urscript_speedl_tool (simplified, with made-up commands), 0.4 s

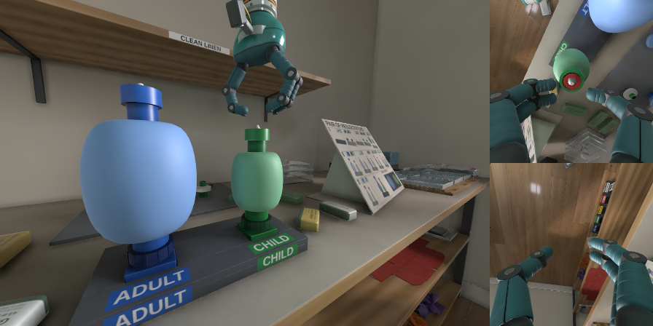R 413 55 148, 0 100 0, -67 0 75, 56, tips 0 -37 146, 12 36 147, -12 36 147. L 23 -53 293, 1 100 2, -86 0 50, 40, tips 0 29 130, 12 -28 131, -12 -28 131. Base. Camera 182, 0 11 99, 100 0 0

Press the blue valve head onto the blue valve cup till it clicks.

right: speedl(in_tool([0.000, 0.000, 0.000, 0.00, 0.00, 0.00]), a=5)
right: rq_move(141)
right: set_thumb([0.000, 0.000, 0.000])
right: set_index([0.000, 0.000, 0.000])
right: set_middle([0.000, 0.000, 0.000])
left: speedl(in_tool([0.000, -0.001, -0.068, 0.00, 0.00, 0.00]), a=5)
left: rq_move(174)
left: set_thumb([0.000, 0.000, 0.000])
left: set_index([0.000, 0.000, 0.000])
left: set_middle([0.000, 0.000, 0.000])
set_base([0.000, 0.000, 0.000])
